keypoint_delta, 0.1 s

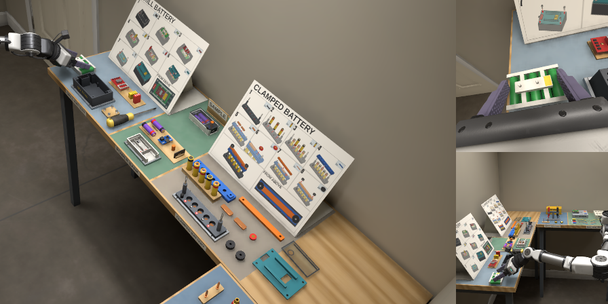R -396 1074 1523, 59 57 57, 69 0 -72, 84. Base. Camera 1111, 12 69 72, 99 -17 0

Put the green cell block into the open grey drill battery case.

R500500500528500471472500529
